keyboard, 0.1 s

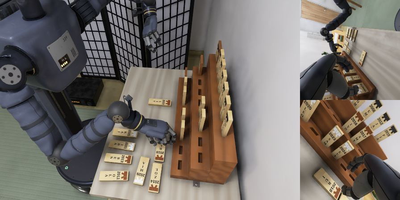R 13 696 391, 20 96 -19, 98 -19 7, 44, tips 15 17 124, 23 76 126, 7 76 126, -10 40 66, -21 39 60. L 5 588 848, 48 84 -24, 45 0 89, 44, tips 15 -17 124, 24 -76 125, 7 -76 125, -9 -40 66, -21 -39 59. Base. Camera 1585, -4 76 65, 100 5 0

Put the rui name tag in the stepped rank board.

R> a2 f9 i3 e2 j2
